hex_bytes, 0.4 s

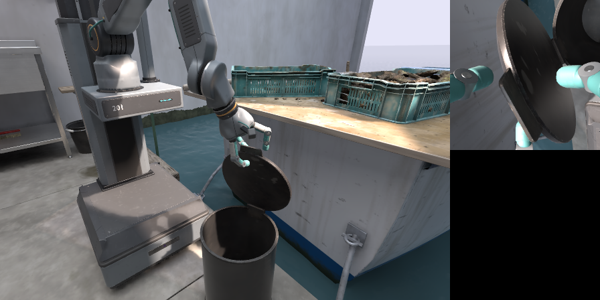R 75 281 607, 46 86 22, -89 43 15, 63, tips 0 -40 141, 34 20 141, -35 19 141. Camera 880, -1 41 91, 100 2 0

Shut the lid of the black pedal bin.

B89A1A8868E47589458F4800800800800800800800800800
